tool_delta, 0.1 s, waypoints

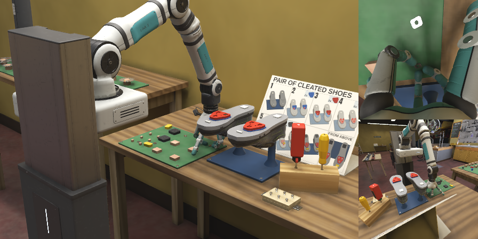R 114 810 1867, 0 100 0, 95 0 -32, 21, tips 0 -19 132, 112 -36 130, 11 15 132, -11 15 132, -113 -37 129. Base. Camera 809, -1 35 94, 100 2 0

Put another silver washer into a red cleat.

R499500503499500500493t500504501i500500500m498497501r502497501l500500500 B500500500
